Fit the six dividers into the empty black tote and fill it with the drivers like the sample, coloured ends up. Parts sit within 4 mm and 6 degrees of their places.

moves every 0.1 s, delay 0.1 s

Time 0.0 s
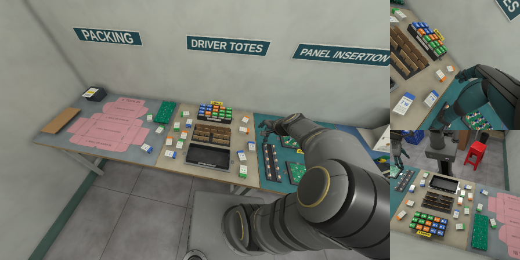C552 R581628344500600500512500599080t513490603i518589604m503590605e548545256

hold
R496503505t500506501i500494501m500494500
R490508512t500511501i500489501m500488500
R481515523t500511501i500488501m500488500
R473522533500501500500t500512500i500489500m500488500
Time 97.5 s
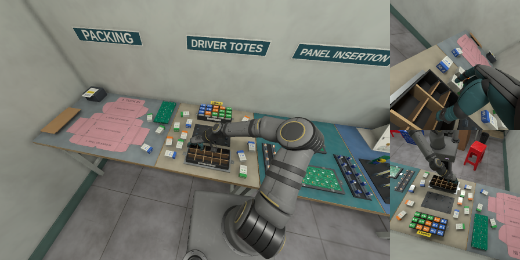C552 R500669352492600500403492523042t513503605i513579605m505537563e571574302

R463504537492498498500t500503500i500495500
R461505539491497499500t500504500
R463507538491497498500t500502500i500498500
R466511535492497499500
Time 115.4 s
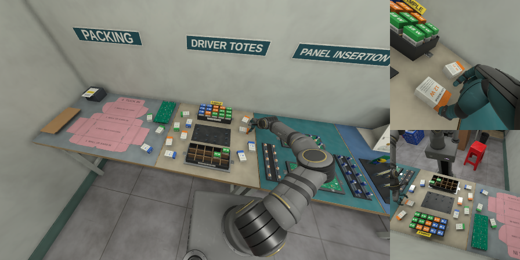C552 R594676394480598505526500597032t512508604i513570605m505536562e596601293

R499523499i500498500
R500522499i500498500m500500499
R500515500t500503500i500497500m500501500
R500507500i500498500
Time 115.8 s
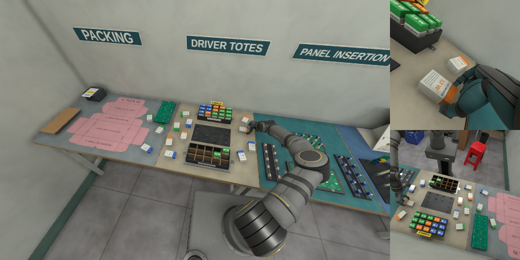C552 R593684394480598505526500597027t513512604i513568605m505536562e595604294

Ri500498500m500500501
Rt500502500i500498500
R500499500i500498500m500500499
Rt500504500i500495500m500500501
Rt500504500i500495500m500500501
Rt500501500i500497500m500500501
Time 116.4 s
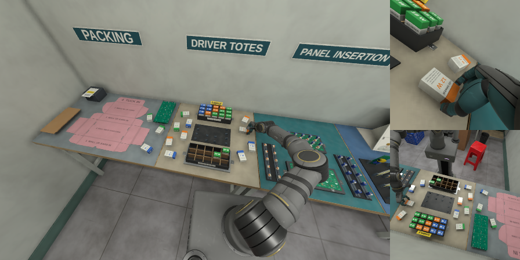C552 R593685394480598505526500597022t513515605i513564606m505536562e595605295

Rt500501500m500500499
Rm500500498
Rt500502500m500500498
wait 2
R500488500
R500476500
R500460500
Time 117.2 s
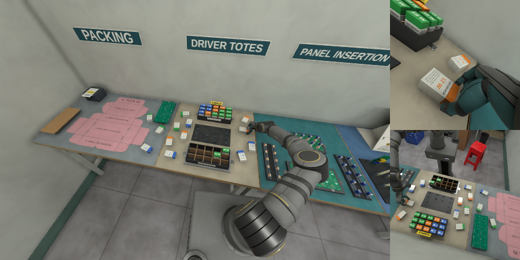C552 R593684394480598505526500597022t513515605i513563606m505536561e595605294

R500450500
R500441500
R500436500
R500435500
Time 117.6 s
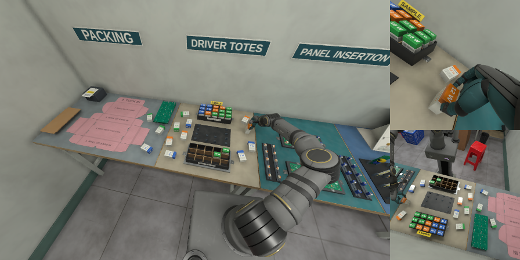C552 R593668394480598506526500597022t513515605i513563606m505536561e596597291

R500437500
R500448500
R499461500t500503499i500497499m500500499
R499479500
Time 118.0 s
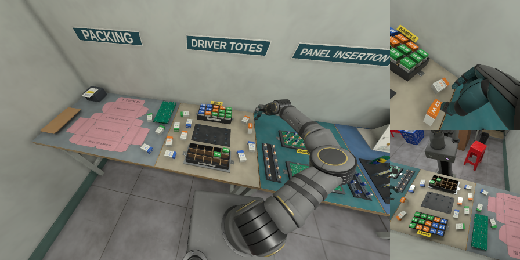C552 R594646394480598506526500597020t513516605i513562606m505536561e595588288

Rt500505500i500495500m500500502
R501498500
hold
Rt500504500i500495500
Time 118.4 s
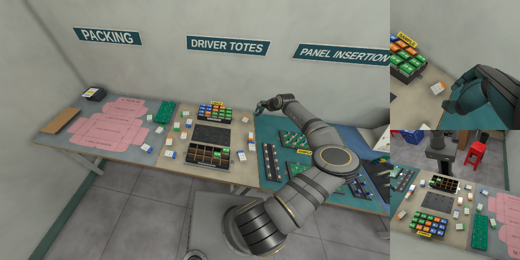C552 R593641394480598505526500597014t513520604i513558605m505536562e595586287

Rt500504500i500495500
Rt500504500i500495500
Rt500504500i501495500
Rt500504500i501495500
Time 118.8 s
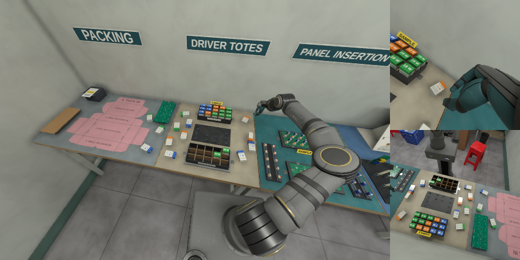C552 R593641394480598505526500597007t513524604i513552605m505536562e595586287

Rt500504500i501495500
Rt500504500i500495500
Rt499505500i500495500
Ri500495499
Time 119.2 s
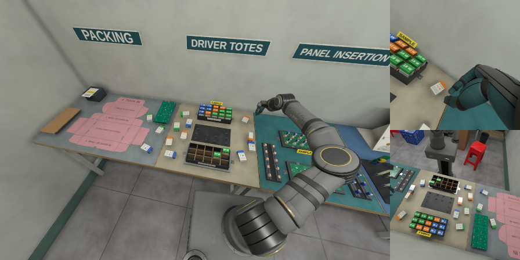C552 R593641394480598505526500597000t513529605i514547606m505536562e595586287

Rt500505500
R500501498500503500500t500497500i499506500
R499506494500509499500t500490500i498513500
R499513489499518497500t500485500i499517500
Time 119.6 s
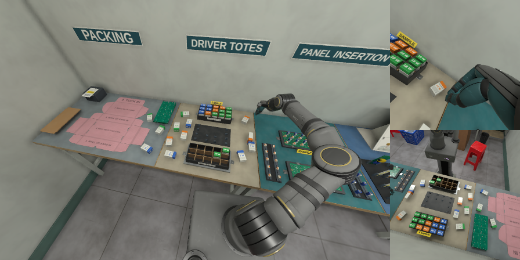C552 R593641394480598506527500596000t512532605i514544605m505536562e595586287

R498521482498527496500t500482500i499519500
R498526477497535496500t500484500i500517500
R498528474496539496500
R499528475496542496500i500505500
